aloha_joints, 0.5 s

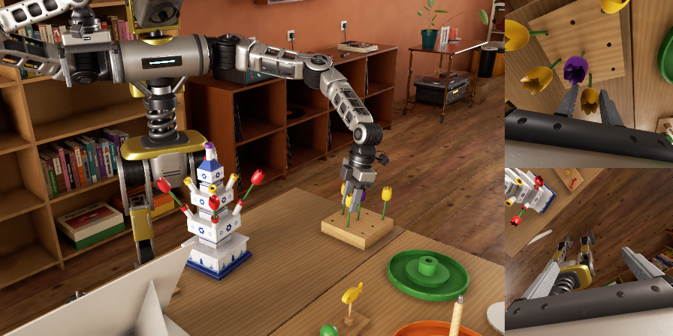R joints 129 59 -81 131 -45 106 -99, 240 -200 1237, 0 0 -100, 0 -100 0, 110. L joints 78 52 -106 54 111 -67 81, 498 424 870, -3 -19 -98, 100 -8 -1, 36. Torso joints 488. Base. Camera 1525 -210 1505, -87 29 -40, 33 94 -3
[1.357, 0.912, -1.850, 0.937, 1.945, -1.168, 1.411, 0.33, 2.250, 1.026, -1.413, 2.285, -0.793, 1.854, -1.736, 1.00, 0.488, 0.000, 0.000, 0.000]

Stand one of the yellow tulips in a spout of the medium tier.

[1.353, 0.912, -1.849, 0.937, 1.945, -1.165, 1.410, 0.00, 2.250, 1.026, -1.413, 2.284, -0.793, 1.854, -1.736, 1.00, 0.487, 0.000, 0.000, 0.000]
